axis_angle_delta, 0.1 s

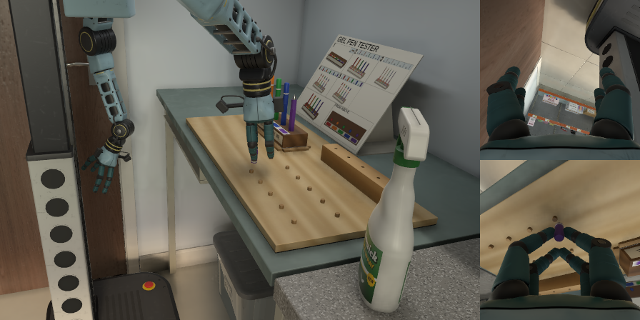R 354 -366 975, 13 -6 -99, 40 92 0, 9, tips 18 -13 131, 19 11 131, -19 5 131, -19 -7 130. L -21 283 643, -51 9 -86, 27 -93 -25, 112, tips 19 66 131, 19 -66 131, -19 -66 131, -19 66 131. Base. Camera 15 -1149 1323, 32 86 -40, 94 -32 5

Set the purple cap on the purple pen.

right position: 4.6 4.1 5.3; rotation: -0.01 0.03 1.00 12.0; gripper: 0.0; thumb: 0.0 0.9 -0.3; index: 0.0 -1.2 -0.6; middle: 0.0 -1.1 -0.6; ring: 0.0 1.1 -0.5
left position: 0.0 0.0 0.0; ring: 0.0 0.0 0.0
base: 0.0 0.0 0.0
